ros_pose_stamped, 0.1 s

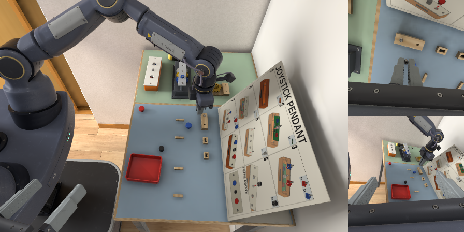R 330 -192 1121, 32 89 -32, 90 -18 40, 110. L 626 179 881, 0 0 -100, 19 -98 0, 7. Base. Camera 543 -302 1524, -1 57 -82, 100 4 1
right_pose: {position: {x: 0.3301, y: -0.1920, z: 1.1212}, orientation: {x: -0.545, y: -0.601, z: -0.540, w: 0.224}}
right_gripper: {position: 0.1100}
left_pose: {position: {x: 0.6258, y: 0.1790, z: 0.8810}, orientation: {x: -0.996, y: -0.094, z: -0.002, w: 0.001}}
left_gripper: {position: 0.0074}
base: {forward: 0.0000, left: 0.0000, turn_left: 0.000}

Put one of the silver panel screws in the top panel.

right_pose: {position: {x: 0.3304, y: -0.1920, z: 1.1211}, orientation: {x: -0.545, y: -0.601, z: -0.540, w: 0.224}}
left_pose: {position: {x: 0.5907, y: 0.2090, z: 0.9009}, orientation: {x: -0.996, y: -0.094, z: 0.001, w: 0.000}}
left_gripper: {position: 0.0000}
base: {forward: 0.0001, left: 0.0000, turn_left: 0.000}
